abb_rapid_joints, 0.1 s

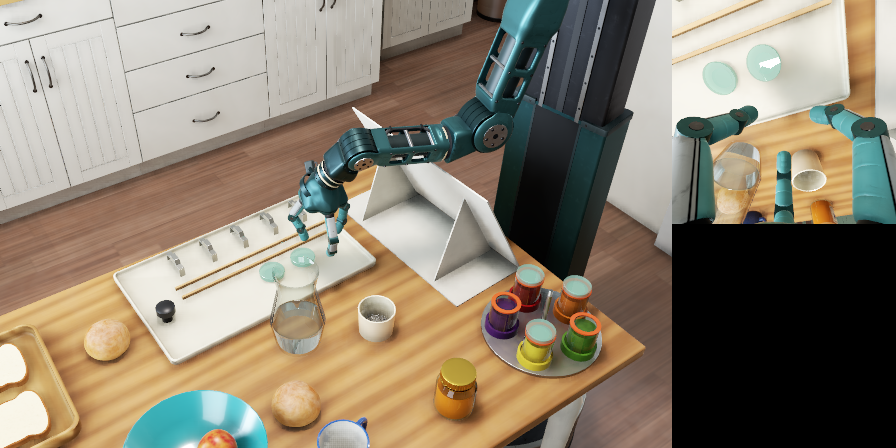R joints 24 8 90 -21 -64 -145, 436 -199 119, 0 1 -100, -56 83 1, 65, tips 0 -41 152, 35 20 152, -36 21 152. Torso joints 798. Base. Camera 1231 662 1155, -53 -55 -65, -72 69 0
MoveAbsJ [24.4,8.2,89.8,-21.4,-64.5,-144.9], vmax, fine, tool0;
g_MoveTo 65.2;
Set_thumb [0.0,-41.0,152.2];
Set_index [35.2,20.3,152.1];
Set_middle [-35.6,20.6,152.2];
Set_torso [797.8];
Set_base [0.0,0.0,0.0];

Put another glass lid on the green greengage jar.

MoveAbsJ [28.9,12.7,76.9,-22.9,-55.8,-142.9], vmax, fine, tool0;
g_MoveTo 65.0;
Set_thumb [0.0,-41.4,152.2];
Set_index [34.6,20.7,152.0];
Set_middle [-35.2,20.0,152.1];
